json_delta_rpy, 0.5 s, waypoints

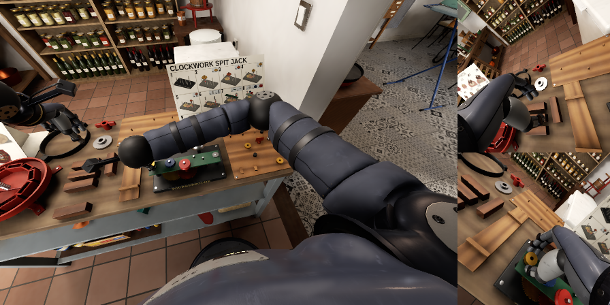R 474 161 927, 1 9 -100, 99 14 2, 23, tips 12 25 124, 24 63 126, 7 63 125, -10 43 56, -22 41 51. L 554 320 1045, 0 0 -100, -96 -29 0, 37, tips 15 -21 124, 23 -73 125, 6 -73 125, -10 -41 66, -21 -39 59. Base. Camera 119 -20 1403, 55 -16 -82, -28 -96 0

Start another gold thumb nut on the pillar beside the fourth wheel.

{"right": {"position": {"x": -0.6, "y": -0.2, "z": -1.3}, "rotation": {"roll": -0.3, "pitch": 0.2, "yaw": -0.1}, "grip": 0.37, "thumb": {"thumb_x": 1.9, "thumb_y": -3.7, "thumb_z": 0.0}, "index": {"index_x": -0.1, "index_y": 8.9, "index_z": -0.1}, "middle": {"middle_x": 0.0, "middle_y": 7.8, "middle_z": -0.1}, "ring": {"ring_x": 0.0, "ring_y": -1.3, "ring_z": 5.2}, "little": {"little_x": 0.9, "little_y": -2.2, "little_z": 5.1}}, "left": {"position": {"x": 0.3, "y": -0.8, "z": 0.0}, "rotation": {"roll": 0.0, "pitch": -0.1, "yaw": -0.6}, "thumb": {"thumb_x": 0.1, "thumb_y": 0.2, "thumb_z": 0.0}, "index": {"index_x": 0.0, "index_y": -0.1, "index_z": 0.0}, "middle": {"middle_x": 0.0, "middle_y": -0.1, "middle_z": 0.0}, "ring": {"ring_x": -0.1, "ring_y": 0.2, "ring_z": -0.5}, "little": {"little_x": 0.4, "little_y": 0.0, "little_z": 0.0}}}
